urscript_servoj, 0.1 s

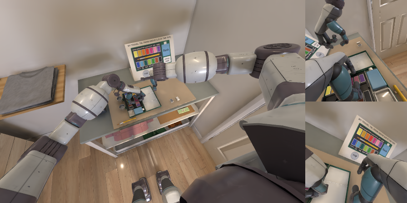R joints 78 52 -97 114 31 -69 87, 633 -201 111, 0 -1 -100, 98 -18 0, 26, tips 24 26 133, 25 90 135, 9 55 92. L joints 46 23 -54 87 74 -71 -34, 575 -52 35, -23 -3 -97, -16 99 1, 16, tips 24 -32 133, 25 -84 135, 9 -54 92. Torso joints 565. Camera 100 -22 733, 53 -17 -83, -31 -95 0
servoj([1.3551, 0.9116, -1.6919, 1.9833, 0.5333, -1.2085, 1.5269]) # right
rq_move(199) # right
set_thumb([0.024, 0.026, 0.133]) # right
set_index([0.025, 0.090, 0.135]) # right
set_middle([0.009, 0.055, 0.092]) # right
servoj([0.8014, 0.4070, -0.9366, 1.5241, 1.2934, -1.2449, -0.5886]) # left
rq_move(220) # left
set_thumb([0.024, -0.032, 0.133]) # left
set_index([0.025, -0.084, 0.135]) # left
set_middle([0.009, -0.054, 0.092]) # left
set_torso([0.565])

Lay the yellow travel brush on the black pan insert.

servoj([1.3551, 0.9116, -1.6920, 1.9849, 0.5327, -1.2102, 1.5276]) # right
set_thumb([0.025, 0.026, 0.133]) # right
set_index([0.024, 0.090, 0.135]) # right
set_middle([0.009, 0.055, 0.093]) # right
servoj([0.7521, 0.4695, -0.9136, 1.6651, 1.1769, -1.1980, -0.3437]) # left
set_thumb([0.025, -0.032, 0.133]) # left
